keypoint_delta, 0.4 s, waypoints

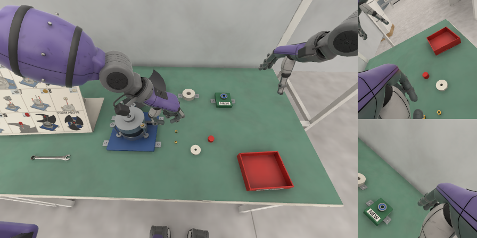R 301 329 392, 0 100 0, -15 0 99, 96, tips 15 -12 123, 21 106 124, 4 106 125, -13 107 122. L -38 411 269, -4 100 -6, -98 -6 -21, 7, tips 17 -31 107, 18 -63 107, 7 -44 74, -10 -41 66. Base. Head 4 55. Camera 537, 0 82 57, 100 0 0

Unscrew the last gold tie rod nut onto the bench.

R499500500t500500500i500500500m500500500r500500500 L483501497490499523497500490t500501500i500500500m500500500r500500500 B500500500
